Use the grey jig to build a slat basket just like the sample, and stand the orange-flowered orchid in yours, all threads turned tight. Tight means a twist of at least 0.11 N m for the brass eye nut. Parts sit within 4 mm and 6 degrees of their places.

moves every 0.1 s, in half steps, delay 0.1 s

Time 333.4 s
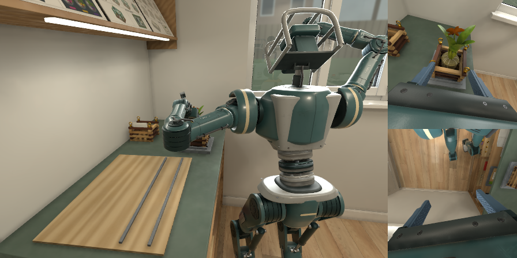C519 R640525535500600500401500489110e701497501 L495583529517553583598500480080e487560408

hold
hold
hold
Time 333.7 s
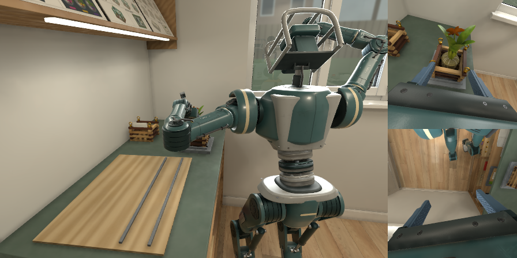C519 R640525535500600500401500489110e701497501 L495583529517553583598500480080e487560408

done
